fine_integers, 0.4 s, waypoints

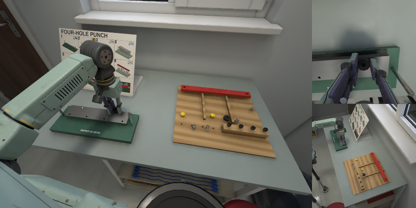R 497 356 68, 0 0 -100, 21 -98 0, 25. Base. Camera 228 34 505, 62 30 -73, 43 -90 0
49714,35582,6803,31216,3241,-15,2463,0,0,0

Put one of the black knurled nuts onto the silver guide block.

49761,35716,6800,31201,3380,-7,3584,-12,9,-1
